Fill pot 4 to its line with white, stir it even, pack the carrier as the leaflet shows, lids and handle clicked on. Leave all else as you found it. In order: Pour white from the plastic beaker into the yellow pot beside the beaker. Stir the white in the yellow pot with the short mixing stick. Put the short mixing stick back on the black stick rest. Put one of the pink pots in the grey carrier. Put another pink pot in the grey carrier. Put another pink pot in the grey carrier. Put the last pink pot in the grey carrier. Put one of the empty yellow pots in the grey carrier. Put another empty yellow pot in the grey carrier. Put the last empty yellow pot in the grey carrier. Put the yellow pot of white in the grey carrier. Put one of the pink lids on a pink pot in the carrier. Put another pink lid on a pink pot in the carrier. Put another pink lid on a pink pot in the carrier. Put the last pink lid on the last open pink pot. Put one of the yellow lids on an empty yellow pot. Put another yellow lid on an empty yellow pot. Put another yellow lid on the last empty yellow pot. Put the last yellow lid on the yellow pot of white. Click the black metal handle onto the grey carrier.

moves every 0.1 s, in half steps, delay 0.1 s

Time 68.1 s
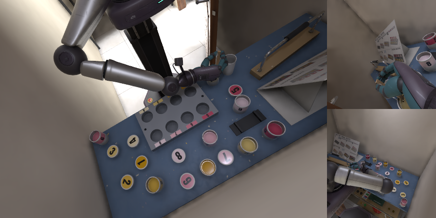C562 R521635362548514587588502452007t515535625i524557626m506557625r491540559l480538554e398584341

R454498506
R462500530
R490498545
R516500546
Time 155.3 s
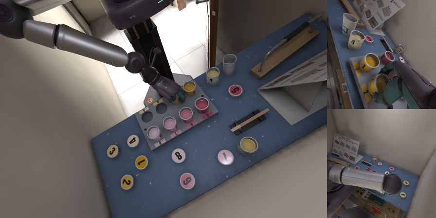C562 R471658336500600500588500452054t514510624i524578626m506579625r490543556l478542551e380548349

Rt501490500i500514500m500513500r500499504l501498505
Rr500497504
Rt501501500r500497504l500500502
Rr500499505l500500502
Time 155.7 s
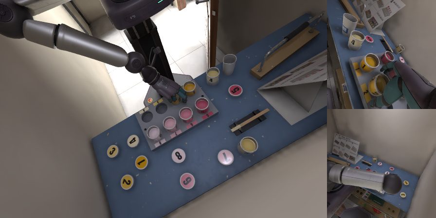C562 R471658336500600500588500452082t514498624i524595626m506594625r490541561l479539555e380547349

R500500502
Rr500500502l500500502
Rr500500501
Rl500500502
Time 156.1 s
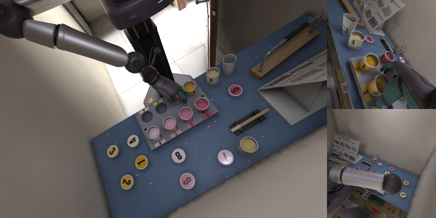C562 R471658336500600500588500452081t515498625i524595626m506595625r490540565l478539557e380547349

hold
Rl501500501
hold
R500486502t500497500i500503500m500504500
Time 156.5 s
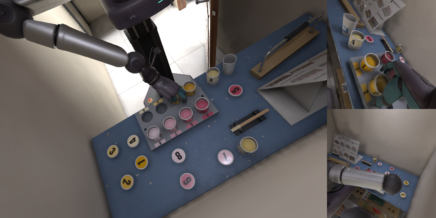C562 R471658336500600500588500452081t515498624i524595626m506595625r490540566l478539559e380548349

R502460500
R517440487500498500500
R543432465500496500500
R570446440500494500500e584426440
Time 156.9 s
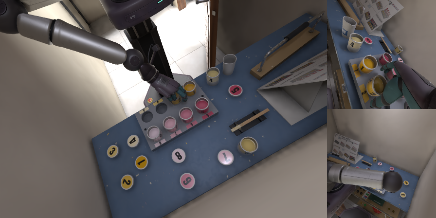C562 R472653335500600500588500452088t515496624i524598626m506598625r490540566l479539559e381542349

R589470423500492500500e605450428
R597490414500492500500
R602500411498492500500
R602502411498492500500
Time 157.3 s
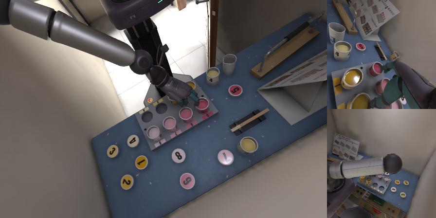C562 R485647323500600501590500456088t515495624i524598626m506598625r490540566l479539559e398531337

R602502411498492500500
R600502410500492500500
R600502410498492500500
R602502411498492500500
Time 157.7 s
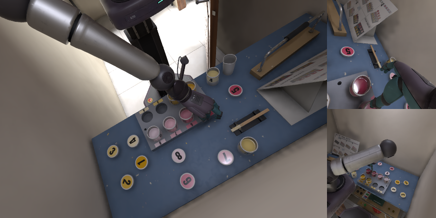C562 R502647307500600500592501461088t515495624i524598626m506598625r490540566l479539559e422527328

R602502411498492500500
R602500411498492500500
R600500410498490500500e650518505
R592500419498492500500e634528510
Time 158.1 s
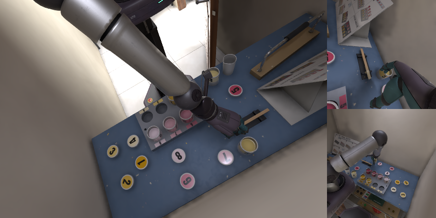C562 R520648292499600500594501465088t515495624i524598626m506598625r490540566l479539559e448526325

R580500431498492500500
R556498451
R529498473
hold
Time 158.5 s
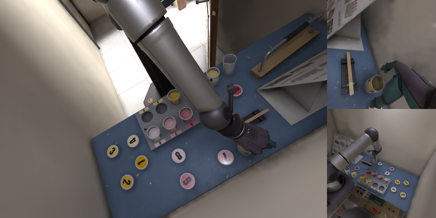C562 R535649279499600500595501470088t515495624i524598626m506598625r490540566l479539559e468531327

hold
hold
hold
R498498502
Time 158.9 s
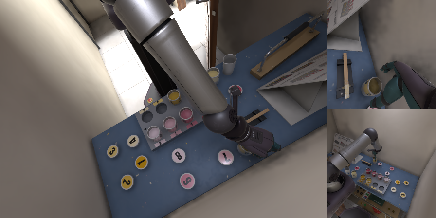C562 R536649277499600500595500470088t515495624i524598626m506598625r490540566l479539559e469532327

hold
hold
R496496501
hold
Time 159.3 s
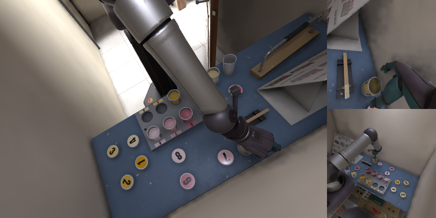C562 R536649277499600499595500470088t515495624i524598626m506598625r490540566l479539559e469532327

hold
hold
R498522502500500498500t500506500i500496500m500494500
R496544501502500498500t500502500i500501500m500499500
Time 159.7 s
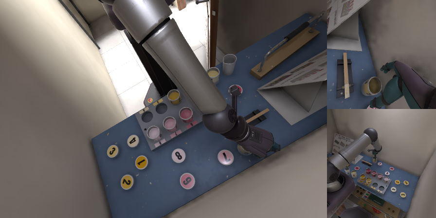C562 R536648277499600499595500470088t515495624i524598626m506598625r490540566l479539559e469531327

R495564503t500511501i500496500m500494500r500500498l500500499
R498564502t500504500m500495500r499500500l500500501
R498544502i500492500r500500501l500500501
R498522502t500501499i500498499m500496500r500500501
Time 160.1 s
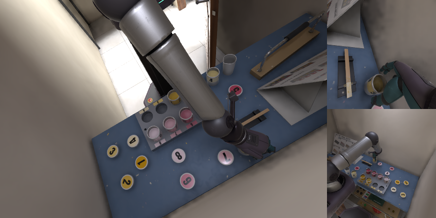C562 R535657278500600501595500470074t515504625i524594626m506592625r490540565l479539559e468539325

Ri500498500
Rt500505500i500499500m500496500r500500499l500500499
Rt500517499i500491500m500491499r500500497l500500498
R498498502t500499500i500498500m500501500r500501500l501500500
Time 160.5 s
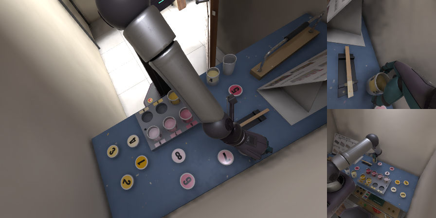C562 R535660278500600501595500470068t515506624i524590626m506588625r490540566l479539560e468542325

Rt500504500i500496500m500495500r500500501l500500501
R498496502498500500500t500498500i500496500m500495500l500500501
Rt500499500i500496500m500495500
Ri500496500m501500500
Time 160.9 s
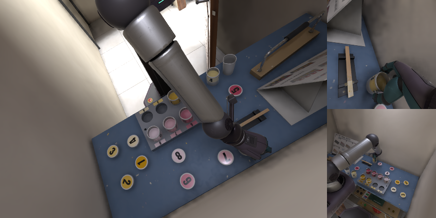C562 R535660278500600500595500470056t515512624i524584626m506582625r490540566l479539560e468542325

Ri500495500m500502500
Ri500495500
Rt500503500i500499500m500498500
Rt500512499i500497499m500494499r500500498l500500498
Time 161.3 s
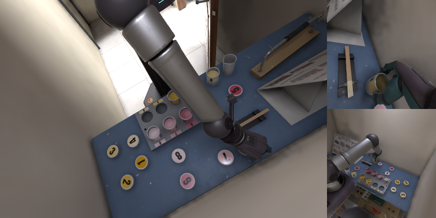C562 R535660278500600500595500470056t515510624i524578626m506582625r490540566l478539560e468542325

Rt501523497i499491499m500488498r500500497l501500497
Rt502529494i499486498m500486497r500500497
Ri499485498r500500497l501501497
Rt502529494i498483497m500485497r500500497
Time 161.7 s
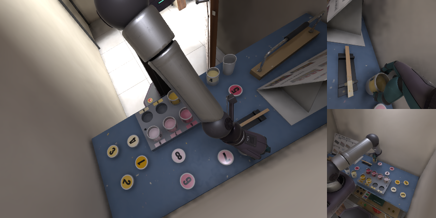C562 R535660278500600500595500470048t515515624i524578626m506578625r490540563l479539557e468542325

Rr500500497l501501498
Rr500500497l500500498
R498494502t503530493m499486496l500500498
R498476502i499484497r500501497l500500498
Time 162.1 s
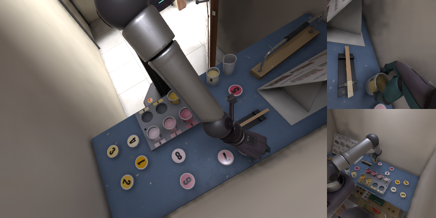C562 R535660278500600500595500470048t515515624i524577626m507577625r490540560l479540554e468542325

R498452502
R491420504
R479400513r499501499l500501499
R455398526500502500500
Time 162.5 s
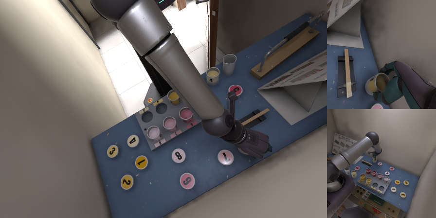C562 R535654278500600500595500470048t515515624i524577626m506577625r490541557l479540552e467536326

R431410542e438402519
R406438556500504500500r500501499l500501499e412420514
R393462564500504500500e394442511
R386482569502506500500
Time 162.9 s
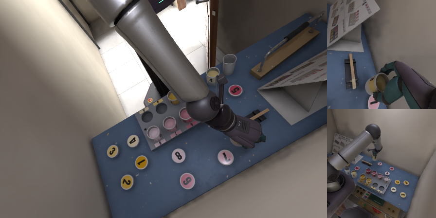C562 R525638283500600499595499469048t515515624i524577626m506577625r490542557l478541551e456519329

R385490571
R385492571502504500500
R387492573500504500500
R385492571500506500500
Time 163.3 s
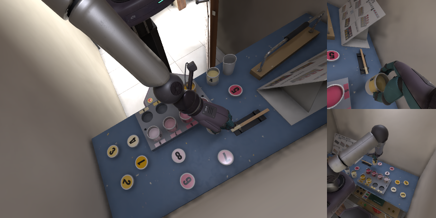C562 R506636295500600499594500466048t515515624i524577626m506577625r490542556l478542551e434514331

R385492571
R385492571502506500500
R387492571
R387492571502506500500
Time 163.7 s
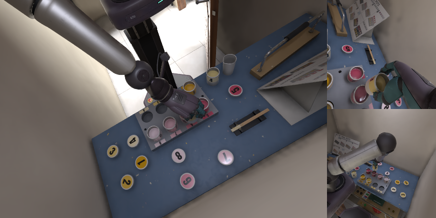C562 R486635307500600499593500463048t515515624i524577626m506577625r490542556l478542551e411513338

R387494571
R390504569500506500500
R397516565
R417542552500504500500
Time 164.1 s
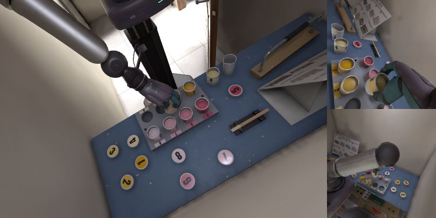C562 R466634319500600499592500460048t515515624i524577626m506577625r490542556l478542551e392512351

R440564538
R467574524
R485568514
R495544505
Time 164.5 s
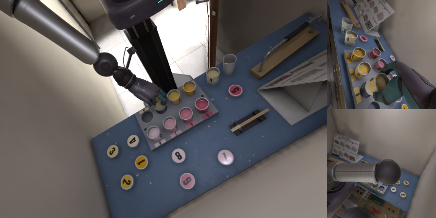C562 R454644326500600499591499458048t515515624i524577626m506577625r490542556l478542551e379522358

R500522502
hold
hold
hold
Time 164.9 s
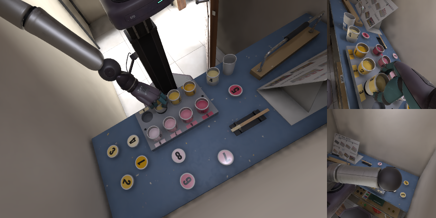C562 R454650327500600500591500458048t515515624i524577626m506577625r490542556l478542551e378529357

hold
hold
hold
R502498502
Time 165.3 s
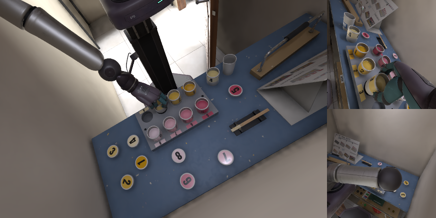C562 R454650326500600500591500458048t515515624i524577626m506577625r490542556l478542551e378529357

hold
hold
R502500502500502500500
R502504502
